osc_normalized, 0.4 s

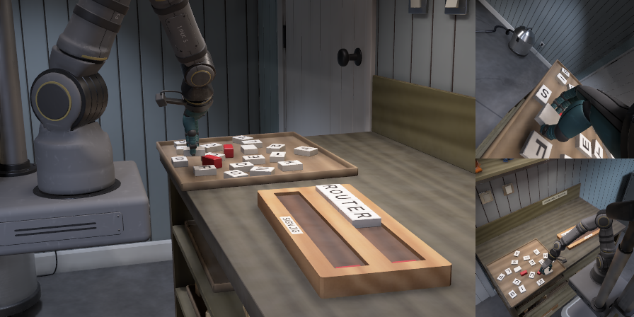R 305 267 57, 0 0 -100, 11 99 0, 29, tips 13 19 104, 18 60 105, 3 60 105. Base. Camera 93 -1165 369, 21 95 -23, 98 -22 -3

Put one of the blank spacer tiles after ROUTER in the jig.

[0.561, -0.345, 0.060, -0.001, 0.000, -0.696, 0.64, 0.000, 0.000, 0.000, 0.000, 0.000, 0.000, 0.000, 0.000, 0.000, 0.000, 0.000, 0.000]
